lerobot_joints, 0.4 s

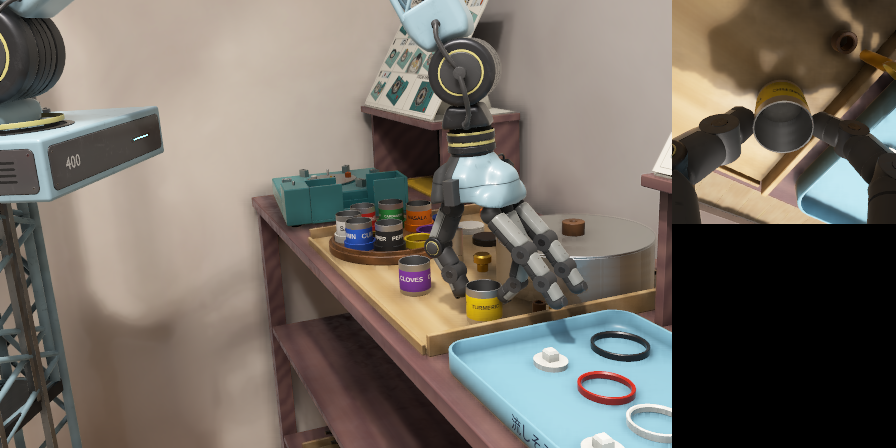R joints -7 44 -8 109 9 24 23, 700 0 61, 6 -4 -100, 87 -49 7, 41, tips 0 -34 175, 30 114 166, 0 30 177, -30 114 165. Torso joints 562. Camera 700 -925 402, -20 95 -26, 98 18 -7
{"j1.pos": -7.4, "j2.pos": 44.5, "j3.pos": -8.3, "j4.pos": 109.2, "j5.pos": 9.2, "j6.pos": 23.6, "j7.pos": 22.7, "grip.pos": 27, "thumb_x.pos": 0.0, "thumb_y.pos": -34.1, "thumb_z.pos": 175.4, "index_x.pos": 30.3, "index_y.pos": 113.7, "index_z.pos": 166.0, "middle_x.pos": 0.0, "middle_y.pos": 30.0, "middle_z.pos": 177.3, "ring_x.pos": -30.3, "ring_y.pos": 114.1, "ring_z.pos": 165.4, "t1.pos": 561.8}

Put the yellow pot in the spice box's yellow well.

{"j1.pos": -11.1, "j2.pos": 40.1, "j3.pos": -9.7, "j4.pos": 111.0, "j5.pos": 9.0, "j6.pos": 26.3, "j7.pos": 25.3, "grip.pos": 17, "thumb_x.pos": 0.0, "thumb_y.pos": -21.5, "thumb_z.pos": 172.4, "index_x.pos": 30.3, "index_y.pos": 102.9, "index_z.pos": 173.0, "middle_x.pos": 0.0, "middle_y.pos": 13.3, "middle_z.pos": 172.5, "ring_x.pos": -30.3, "ring_y.pos": 101.2, "ring_z.pos": 173.7, "t1.pos": 561.8}
